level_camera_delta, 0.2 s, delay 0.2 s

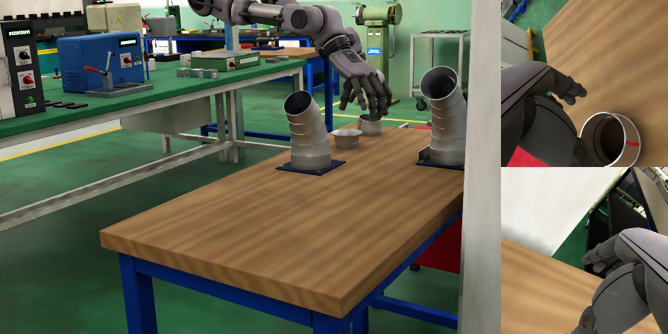R 242 270 1380, 0 100 0, 62 0 -78, 96, tips 15 -12 123, 26 105 124, 5 106 125, -16 106 122, -40 102 103. L 373 374 1997, -8 97 24, -90 -18 40, 96, tips 15 12 123, 26 -106 124, 5 -106 125, -16 -106 122, -39 -101 104. Base. Camera 485, -1 28 96, 100 5 0

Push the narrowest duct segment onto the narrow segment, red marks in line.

R500500500 L510513503493484498500t500500500i500500500m500499500r500500500l500498499 B500500500
